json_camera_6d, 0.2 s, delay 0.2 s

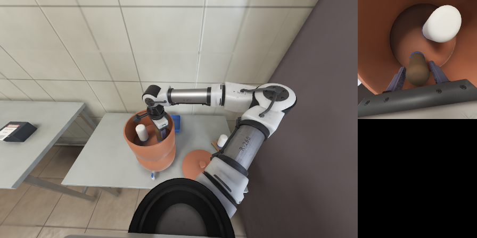R -96 62 612, 0 66 75, -57 -62 54, 60. Base. Head 2 48. Camera 783, 0 -67 -74
{"arm": {"position": [-0.096, 0.062, 0.612], "rotation": [-0.818, 0.430, -0.381, -0.575, -0.616, 0.539], "gripper": 0.060}, "base": [0.000, 0.000, 0.000], "head": [0.038, 0.839]}

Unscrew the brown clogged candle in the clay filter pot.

{"arm": {"position": [-0.097, 0.062, 0.611], "rotation": [-0.999, 0.021, -0.025, -0.032, -0.746, 0.665], "gripper": 0.060}, "base": [0.000, 0.000, 0.000], "head": [0.038, 0.838]}
